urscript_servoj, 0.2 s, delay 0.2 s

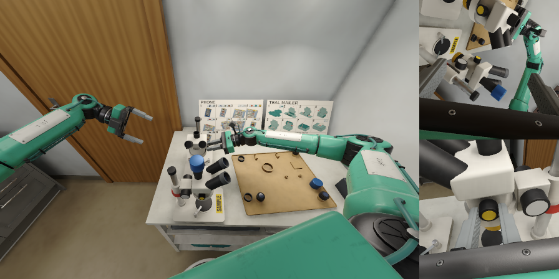R joints 63 60 -84 101 -31 28 -87, 608 -173 186, 29 89 -34, 95 -30 4, 25. L joints 81 37 -78 76 -41 77 -151, 646 95 327, -29 -81 -50, 9 -55 83, 110. Torso joints 714. Base. Camera 136 -26 691, 70 -22 -68, -30 -95 0
servoj([1.1009, 1.0417, -1.4686, 1.7577, -0.5444, 0.4947, -1.5165]) # right
rq_move(198) # right
servoj([1.4173, 0.6464, -1.3628, 1.3239, -0.7147, 1.3425, -2.6408]) # left
rq_move(0) # left
set_torso([0.714])
set_base([0.000, 0.000, 0.0000])

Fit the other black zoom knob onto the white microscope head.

servoj([1.0994, 1.0398, -1.4667, 1.7581, -0.5458, 0.4919, -1.5186]) # right
rq_move(226) # right
servoj([1.4172, 0.6471, -1.3627, 1.3251, -0.7146, 1.3420, -2.6407]) # left
set_base([0.000, 0.000, -0.0002])
